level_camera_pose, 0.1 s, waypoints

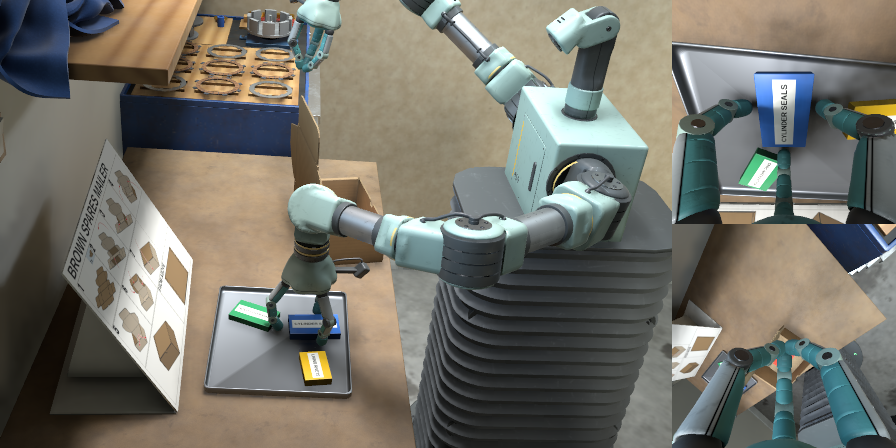R -18 627 1678, -25 96 -7, 93 26 24, 0, tips 0 -6 146, 7 5 147, -7 5 147. L 19 918 1165, 0 100 0, 59 0 -81, 80, tips 0 48 147, 42 -24 147, -41 -24 147. Base. Camera 1787, 4 52 85, 100 -8 0
R495657670475596493593526524000t500500500i500500500m500500500 L505729541500600500559500419080t500500500i500500500m500500500 B500500500

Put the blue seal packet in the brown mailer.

R495657670474596493594526523000t500503498i494497498m505498497 L505729541500600500558500419062t500488500i490506500m510506500
